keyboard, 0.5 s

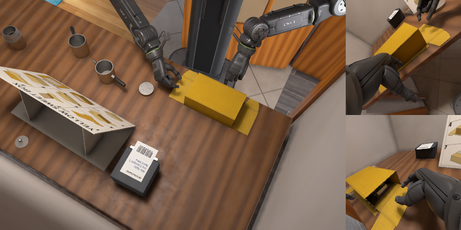R 43 927 561, 78 59 -21, -25 -1 -97, 15, tips 12 20 104, 13 59 105, 5 36 62, -9 34 55, -18 33 50. L 243 942 595, 0 100 0, 47 0 88, 58, tips 12 11 103, 13 -83 106, 5 -37 62, -9 -34 55, -18 -33 50. Base. Camera 1758, 2 91 42, 100 -3 0

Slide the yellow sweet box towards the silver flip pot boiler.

R> a5 f11 s17 i3 q4 j18 L> d53 r2 s62 i2 q4 j3 z2 index 0 -1 0
